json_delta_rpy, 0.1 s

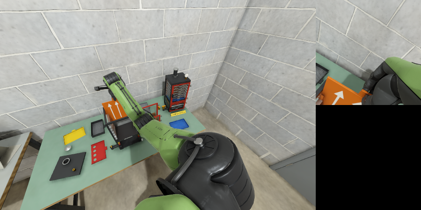R 703 -272 1183, 2 6 -100, 92 -39 -1, 0, tips 15 40 124, 23 54 125, 6 55 125, -10 38 59. Base. Head -48 44. Camera 106 -61 1660, 48 -53 -70, -74 -67 0

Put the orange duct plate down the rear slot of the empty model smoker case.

{"arm": {"position": {"x": 0.2, "y": 0.1, "z": -13.4}}}
